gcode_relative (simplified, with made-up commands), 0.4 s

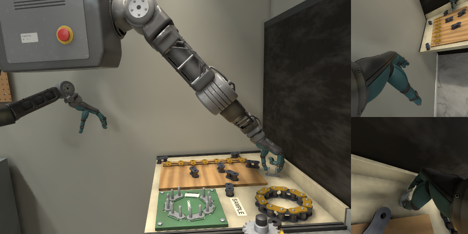R 299 -697 33, 0 0 -100, -31 -95 0, 23, tips 15 20 124, 15 73 126, 6 44 74, -10 40 66. L 352 121 209, -1 -1 -100, -71 71 0, 96, tips 15 12 123, 21 -106 124, 4 -106 125, -13 -107 122. Base. Camera -713 -439 456, 97 14 -18, 14 -99 -5

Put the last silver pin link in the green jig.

T1 G91 G1 X-0.2 Y0.6 Z29.4 A0.0 B0.0 C0.0 S7.6
T1 M100 (thumb) -0.7 5.4 -0.7
T1 M100 (index) 0.5 -4.2 -0.4
T1 M100 (middle) 0.1 0.1 -3.6
T1 M100 (ring) 0.0 0.1 -2.2
